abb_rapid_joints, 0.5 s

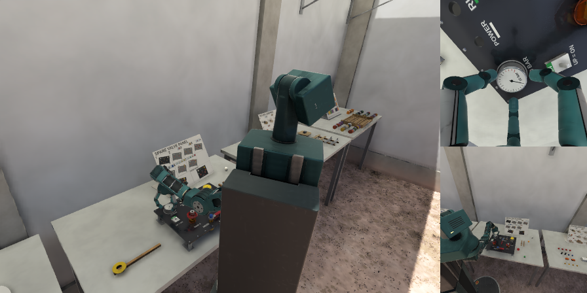R joints -78 49 56 -38 -91 -113, 263 538 99, 0 0 -100, -100 -10 0, 61, tips 0 -39 152, 33 19 152, -33 19 152. Torso joints 677. Base. Camera -569 -42 899, 85 32 -42, 36 -93 4
MoveAbsJ [-78.0,49.1,56.3,-37.7,-90.9,-113.1], vmax, fine, tool0;
g_MoveTo 60.6;
Set_thumb [0.0,-39.4,152.0];
Set_index [33.0,19.1,151.9];
Set_middle [-33.0,19.1,152.1];
Set_torso [676.6];
Set_base [0.0,0.0,0.0];

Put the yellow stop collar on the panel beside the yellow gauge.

MoveAbsJ [-88.7,44.1,68.8,-35.5,-92.4,-123.8], vmax, fine, tool0;
g_MoveTo 63.8;
Set_thumb [0.0,-40.3,152.0];
Set_index [34.3,20.4,152.3];
Set_middle [-34.7,20.6,152.5];
